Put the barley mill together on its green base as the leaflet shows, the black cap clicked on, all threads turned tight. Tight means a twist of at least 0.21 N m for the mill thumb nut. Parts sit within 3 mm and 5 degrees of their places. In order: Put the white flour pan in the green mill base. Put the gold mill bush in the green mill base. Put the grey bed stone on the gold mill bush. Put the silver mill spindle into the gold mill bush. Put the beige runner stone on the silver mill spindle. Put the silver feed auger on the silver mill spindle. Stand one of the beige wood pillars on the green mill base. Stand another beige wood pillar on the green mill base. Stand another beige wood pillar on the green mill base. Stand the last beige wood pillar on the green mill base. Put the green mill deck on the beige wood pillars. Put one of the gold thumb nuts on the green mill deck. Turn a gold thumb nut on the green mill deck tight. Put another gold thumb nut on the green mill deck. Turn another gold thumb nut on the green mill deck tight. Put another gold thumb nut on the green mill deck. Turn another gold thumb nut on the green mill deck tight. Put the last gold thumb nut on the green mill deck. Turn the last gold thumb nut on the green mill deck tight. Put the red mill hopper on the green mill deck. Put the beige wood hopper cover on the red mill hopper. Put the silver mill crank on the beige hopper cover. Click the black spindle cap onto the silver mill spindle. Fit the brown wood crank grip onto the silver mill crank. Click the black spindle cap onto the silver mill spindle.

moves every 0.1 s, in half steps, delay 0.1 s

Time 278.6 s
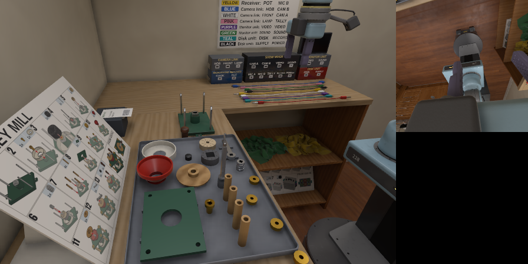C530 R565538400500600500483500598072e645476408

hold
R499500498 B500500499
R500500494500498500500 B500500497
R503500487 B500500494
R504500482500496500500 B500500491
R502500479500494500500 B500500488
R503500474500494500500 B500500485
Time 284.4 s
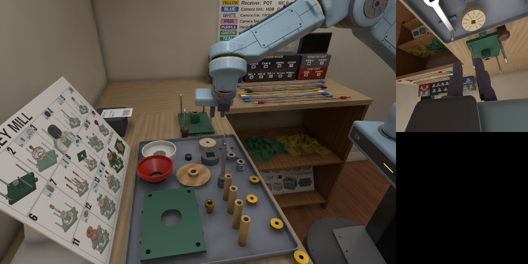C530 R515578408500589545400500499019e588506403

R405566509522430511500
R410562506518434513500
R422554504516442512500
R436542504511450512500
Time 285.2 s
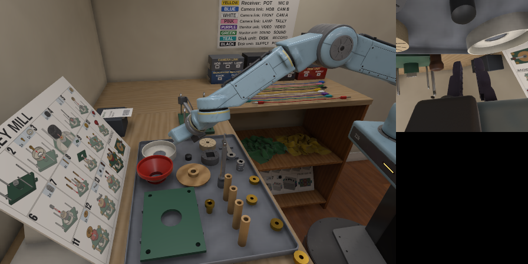C530 R482602412449574545434501425019e579527403

hold
hold
R493506504
R487514509
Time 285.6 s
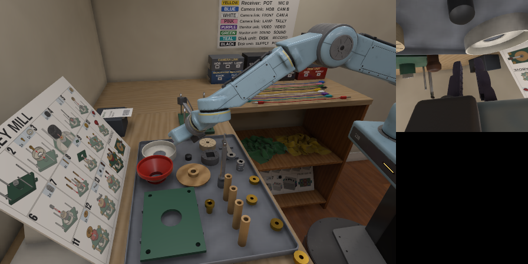C530 R482602411448573544436500423019e579527404

R479524516
R475528516
R475530516
R478528514
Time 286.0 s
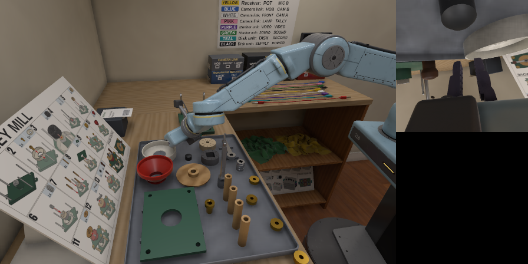C530 R478607414448573544436500423019e577534405

R484520509
R489512504
R494506501
hold
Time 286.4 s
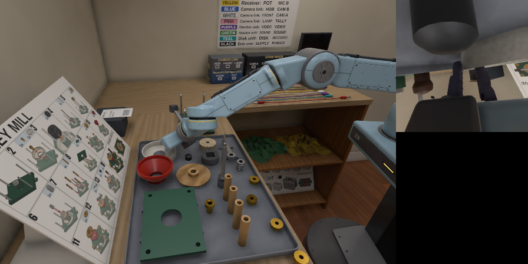C530 R474611416448573544436500423019e575543407

hold
R500498500500500500482
hold
hold
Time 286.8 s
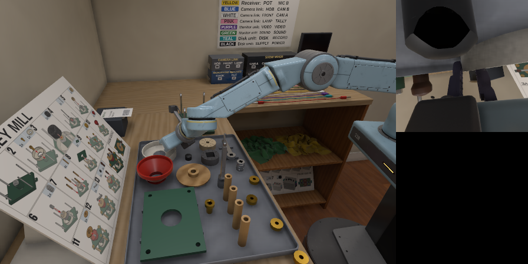C530 R474612416448573544436500423017e575543407

hold
hold
hold
hold
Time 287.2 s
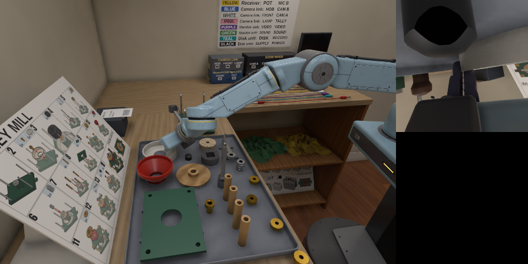C530 R474611416448573544436500423003e575543407

hold
R500488500
R500472500
R499448498
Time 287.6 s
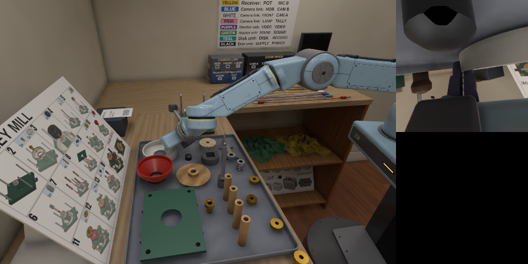C530 R474611416448574544436500423003e575543407

R500432500
R502424503
R506424510
R512426521
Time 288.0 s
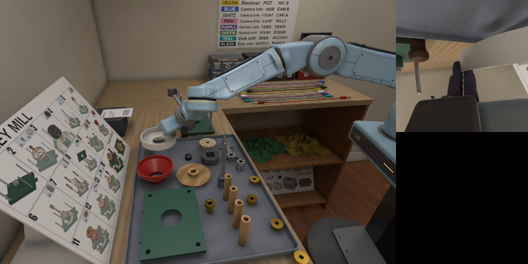C530 R474596417448573544436500423003e577534407

R519432535500502500500
R532446558500506500500
R542462575500510500500
R550474594500510500500
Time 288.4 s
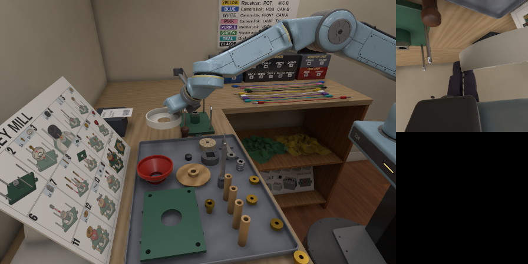C530 R478583424449573545434500425003e581519412

R555484600500510500500e529440552
R557490603500510500500
R557492603500510500500
R556492601499510498500
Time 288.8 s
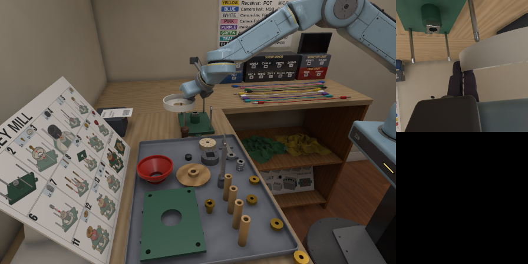C530 R490579446452573549429500430003e587506422

R554492598499510498500
R547502586500508500500
R535516563500506500500
R519536535500504500500
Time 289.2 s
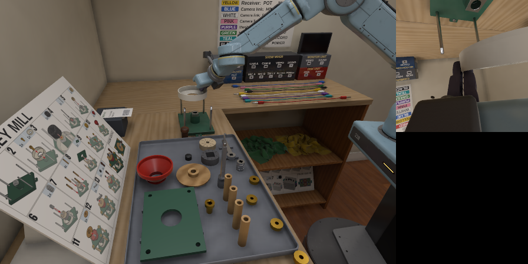C530 R502579468456573552424500435003e593499431

R508552514
R501560502
R499558498
R500548500
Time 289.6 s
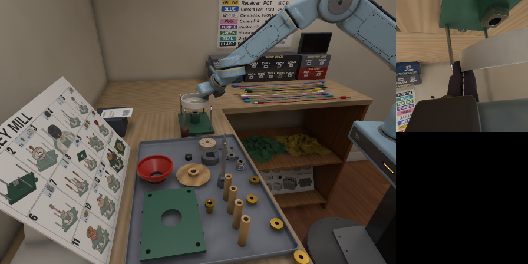C530 R504590471457573552423500436003e590503432

R500534500
R499516498
hold
hold
